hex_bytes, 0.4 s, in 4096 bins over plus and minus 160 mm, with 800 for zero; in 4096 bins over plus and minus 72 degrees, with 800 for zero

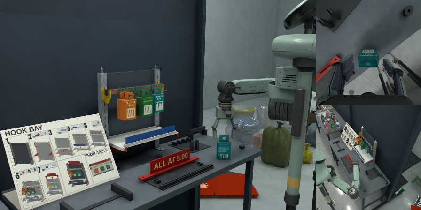R 335 456 1525, 0 100 0, 100 0 2, 78. Base. Camera 575, 0 19 98, 100 0 0

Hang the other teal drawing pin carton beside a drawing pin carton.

7FB8089D47FE7FE7F8597800800800
